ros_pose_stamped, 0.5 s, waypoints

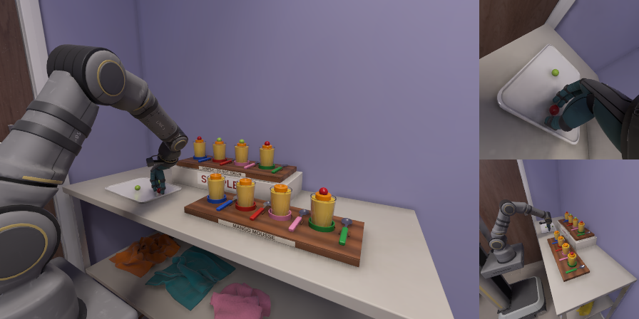R 483 218 18, 0 1 -100, 26 97 1, 29, tips 13 18 105, 20 60 105, 5 60 105. Base. Camera -1 -400 283, 84 50 -21, 52 -86 0
pose: {position: {x: 0.4833, y: 0.2182, z: 0.0183}, orientation: {x: 0.131, y: 0.991, z: 0.003, w: 0.000}}
gripper: {position: 0.0291}
thumb: {thumb_x: 0.0130, thumb_y: 0.0182, thumb_z: 0.1047}
index: {index_x: 0.0200, index_y: 0.0597, index_z: 0.1054}
middle: {middle_x: 0.0052, middle_y: 0.0602, middle_z: 0.1055}
base: {forward: 0.0000, left: 0.0000, turn_left: 0.000}

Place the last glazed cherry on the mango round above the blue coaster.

pose: {position: {x: 0.4833, y: 0.2182, z: 0.0183}, orientation: {x: 0.132, y: 0.991, z: -0.002, w: -0.003}}
gripper: {position: 0.0122}
thumb: {thumb_x: 0.0131, thumb_y: 0.0264, thumb_z: 0.1047}
index: {index_x: 0.0200, index_y: 0.0498, index_z: 0.1055}
middle: {middle_x: 0.0052, middle_y: 0.0502, middle_z: 0.1055}
base: {forward: 0.0000, left: 0.0001, turn_left: 0.000}
